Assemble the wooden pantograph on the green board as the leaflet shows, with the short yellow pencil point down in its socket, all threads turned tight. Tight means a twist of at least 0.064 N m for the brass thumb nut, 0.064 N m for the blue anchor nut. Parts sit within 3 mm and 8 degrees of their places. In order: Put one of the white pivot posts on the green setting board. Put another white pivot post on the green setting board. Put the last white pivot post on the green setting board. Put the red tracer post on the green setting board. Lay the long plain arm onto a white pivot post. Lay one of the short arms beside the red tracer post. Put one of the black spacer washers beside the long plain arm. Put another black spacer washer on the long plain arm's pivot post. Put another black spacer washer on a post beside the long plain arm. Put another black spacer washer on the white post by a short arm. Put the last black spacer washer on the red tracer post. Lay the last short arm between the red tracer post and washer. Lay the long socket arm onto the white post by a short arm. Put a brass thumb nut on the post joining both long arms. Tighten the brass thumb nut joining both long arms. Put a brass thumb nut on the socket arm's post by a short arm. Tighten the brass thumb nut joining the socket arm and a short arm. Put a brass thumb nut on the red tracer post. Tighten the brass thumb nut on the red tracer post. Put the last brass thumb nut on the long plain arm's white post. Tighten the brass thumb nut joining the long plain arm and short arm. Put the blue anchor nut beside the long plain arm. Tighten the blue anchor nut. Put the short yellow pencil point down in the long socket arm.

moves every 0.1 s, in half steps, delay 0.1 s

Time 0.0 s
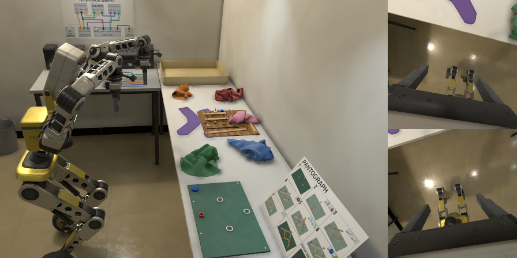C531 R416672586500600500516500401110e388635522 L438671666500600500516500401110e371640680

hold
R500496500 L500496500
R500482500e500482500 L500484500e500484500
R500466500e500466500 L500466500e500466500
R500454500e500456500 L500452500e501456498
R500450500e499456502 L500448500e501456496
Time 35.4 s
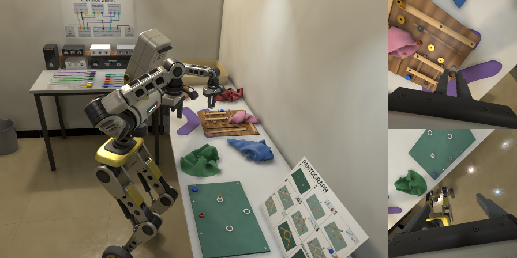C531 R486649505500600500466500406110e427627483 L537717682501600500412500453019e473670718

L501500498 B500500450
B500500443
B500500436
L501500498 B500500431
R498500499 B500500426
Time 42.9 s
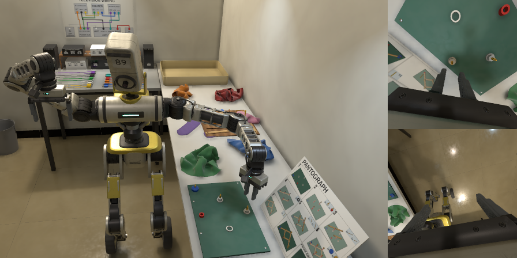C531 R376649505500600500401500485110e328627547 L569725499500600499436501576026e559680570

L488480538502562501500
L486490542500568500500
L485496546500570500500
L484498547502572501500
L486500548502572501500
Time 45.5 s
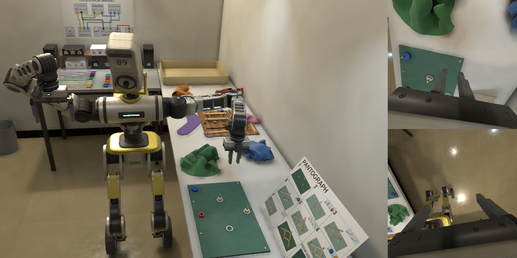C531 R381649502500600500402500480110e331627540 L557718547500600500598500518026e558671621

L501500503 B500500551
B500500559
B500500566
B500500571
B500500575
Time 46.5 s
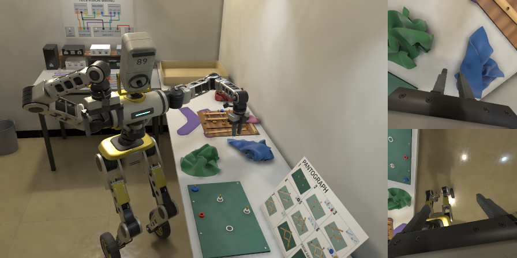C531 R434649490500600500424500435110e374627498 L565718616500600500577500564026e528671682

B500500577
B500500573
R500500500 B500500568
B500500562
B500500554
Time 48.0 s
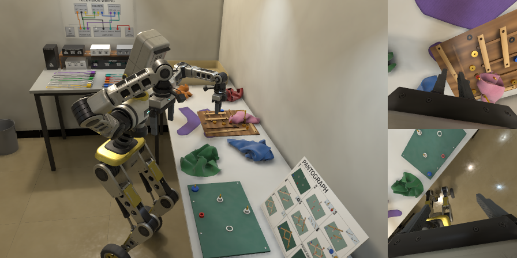C531 R477649501500600500458500409110e416627483 L545718670500600500544500590026e488671713

L506500517509534499500
L510500530515552501500
L512500535519564501500
L514498537519570501500
L515498538519572501500
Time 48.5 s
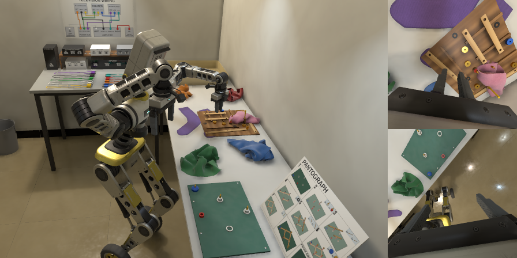C531 R477649501500600500458500409110e416627483 L547719675502600510572492569026e488671713

L515498538522572500500
L515500538522572500500
L515498538521572502500
L516498536519574501500e476498506
L517498534519574501500
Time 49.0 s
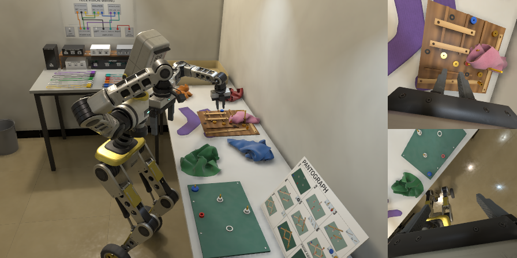C531 R477649501500600500458500409110e416627483 L551718685512596524599486508026e485669714

L517498534520572499500
L518500532522572500500
L518502531521572502500
L520506527521572502500e468494505
L520510527519570501500
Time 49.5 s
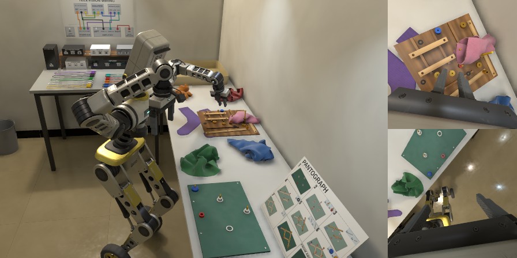C531 R477649501500600500458500409110e416627483 L555718694529592527581491442026e477666715

L526524532515554499500
L536542540511536500500
L546566537504518500500
L548580531
L540570524500500500500
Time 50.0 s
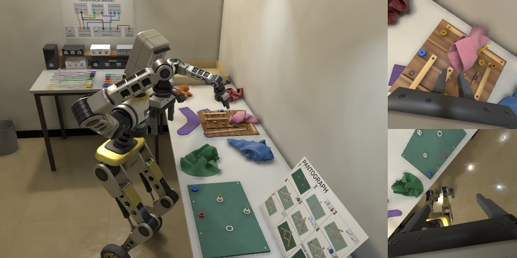C531 R477649501500600500458500409110e416627483 L564727703540589523550500413026e475666715

L528548515500500500500
L514524508
L506508502
hold
hold
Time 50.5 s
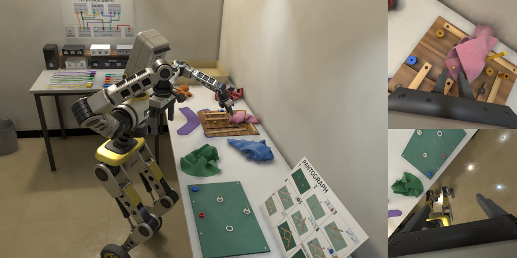C531 R477649501500600500458500409110e416627483 L570738707540589523549500413026e482668714

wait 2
L506518502
L513536505
L512542507
L510536506
L507522503
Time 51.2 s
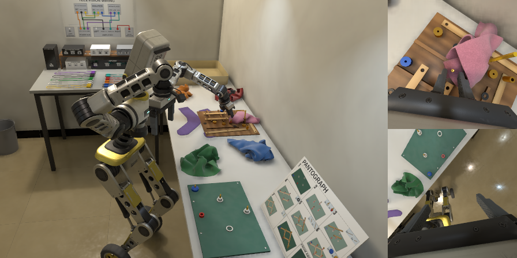C531 R478649501500600500458500409110e416627483 L572744708540589523549500413026e486669713

L504512501
L500504500
hold
L500500500500500500474
L500500500
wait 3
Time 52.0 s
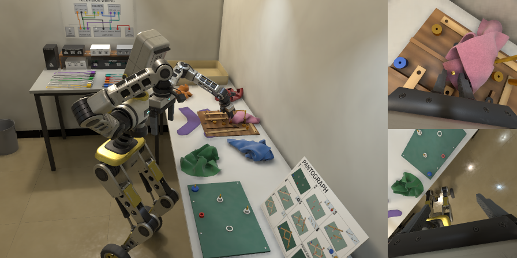C531 R477649501500600500458500409110e416627483 L573748708540589523549500413026e487670713

hold
hold
hold
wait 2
L498478499
L493454497e478498507
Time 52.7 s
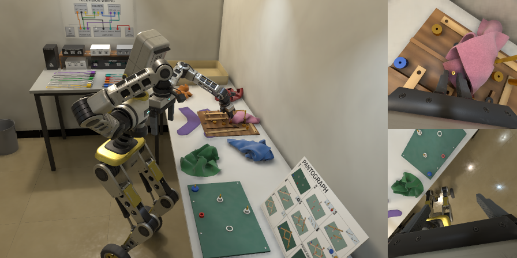C531 R478649501500600500458500409110e416627483 L573746708540589523550500413019e487669713

L477436487
L459428478
L445422470
L442418467
L453414467e455490504
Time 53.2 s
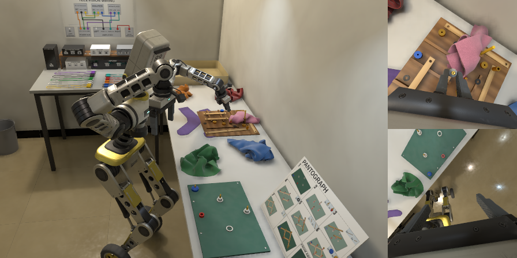C531 R477649501500600500458500409110e416627483 L564729703541588523549500413019e477666715

L468418462499502502500e475502503
L483448433499510502500
L492482405500516500500
L495500389500520500500
L494502386500520500500
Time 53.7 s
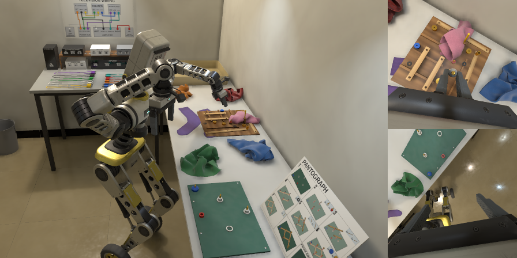C531 R477649501500600500458500409110e416627483 L557715686542589520542500409019e473666715

L494500388500520500500
L496500393500518500500
L497500413499514502500
L498502439499510502500
L497500469500506500500
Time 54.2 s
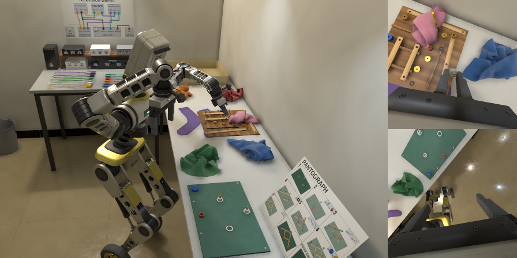C531 R477649501500600500458500409110e416627483 L556715659544589513528501404019e490670712

hold
hold
hold
B500500498
B500500491
B500500481
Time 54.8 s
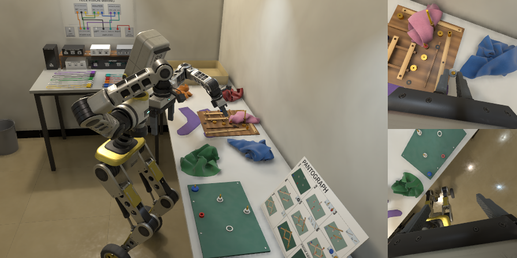C531 R477649501500600500458500409110e416627483 L556715657545589512526501403019e494671711

L501500498 B500500470
R498500499 B500500461
L501500498 B500500452
R498500499 B500500444
B500500437
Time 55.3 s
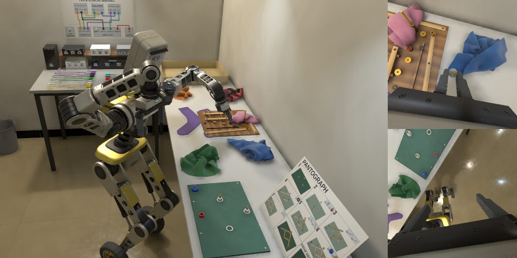C531 R463649495500600500446500416110e397627487 L563715638546589506512501401019e512671699

L501500498 B500500431
L501500498498502499500 B500500426
B500500422
R498500499 L499500502500500500500 B500500420
L500500500 B500500419
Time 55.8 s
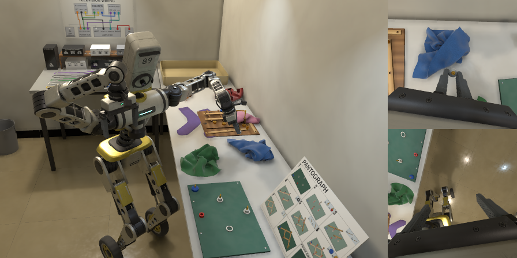C531 R435649490500600500425500434110e369627501 L570715601546589493484500401019e536671673

B500500418
B500500420
B500500423
B500500427
B500500431
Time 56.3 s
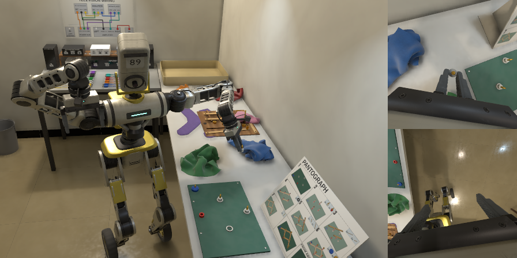C531 R406649493500600500410500456110e348628518 L566715564542589481459500409019e552671646

B500500438
R502500501 L499500502 B500500446
B500500454
B500500462
B500500472
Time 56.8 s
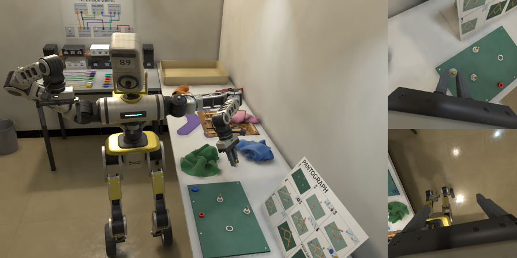C531 R383649502500600500402500478110e331627541 L555715533537589472439500421019e560671615

L502500501 B500500482
R503500499 L503500503
L501500503
hold
hold
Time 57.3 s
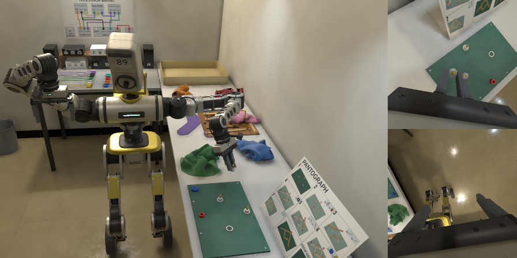C531 R379649504500600500402500482110e329627544 L552715528535589470435500424019e560671611

hold
L498500478500502500500
L495500453500506500500
L493500424500510500500
L491500407500514500500
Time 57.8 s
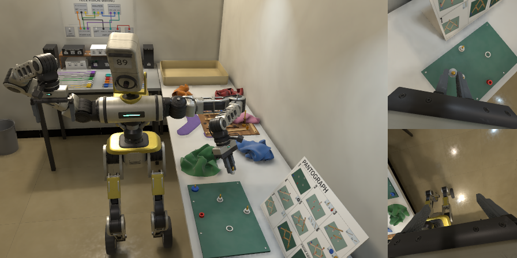C531 R379649504500600500402500482110e329627544 L551715522534589469433500426019e561673606

L490500398500514500500
L489500395498514499500
L489498395498514499500
L489500395498514499500
L489502395498516499500
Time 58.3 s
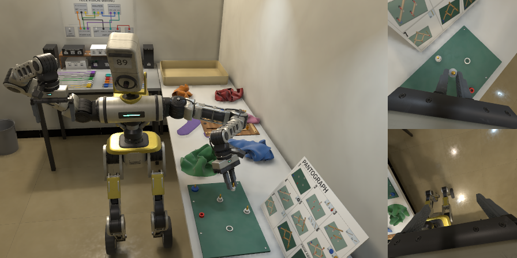C531 R379649504500600500402500482110e329627544 L549715494530589466424500435019e561681581

L489510399498516499500
L492538420498512499500e477510444
L496568445498506499500e482518468
L498588471
L499596491
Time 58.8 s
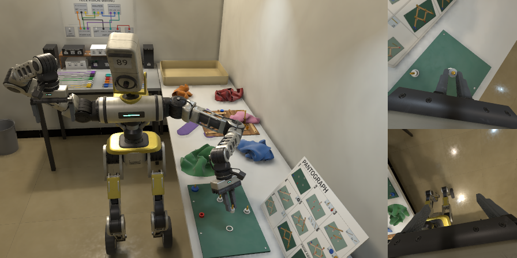C531 R379649504500600500402500482110e329627544 L546725473526589462418500443019e554685563

L502580501
L501554503
L501526503500502500500
hold
hold
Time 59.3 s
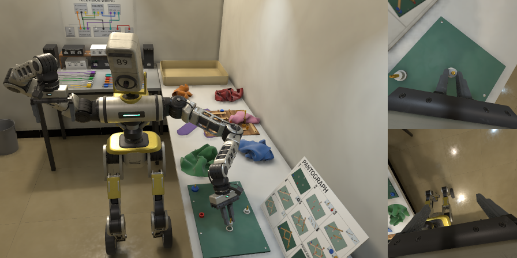C531 R379649504500600500402500482110e329627544 L547741473526589462418500443019e553691563

hold
L500502500
L500506500
L500510500
L500510500
L499510502
L499510502
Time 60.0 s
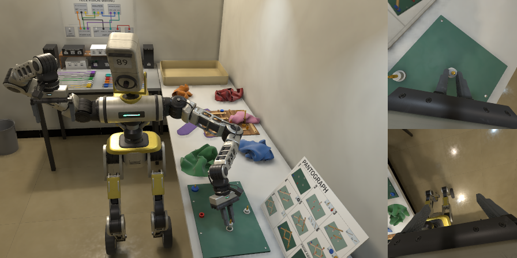C531 R379649504500600500402500482110e329627544 L547742473526589462418500443019e553692563

L500510500
L500510500
L500510500
L500510500
L500510500
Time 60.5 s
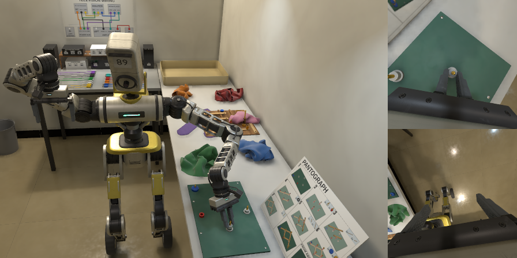C531 R379649504500600500402500482110e329627544 L547745473526589462418500443019e553693563

L500510500
L500508500
hold
hold
hold
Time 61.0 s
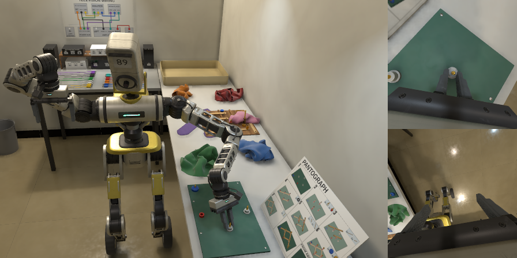C531 R379649504500600500402500482110e329627544 L547747473526589462418500443019e553693563

L499500502500500500511
hold
L500500500
hold
L500490500
L500470500
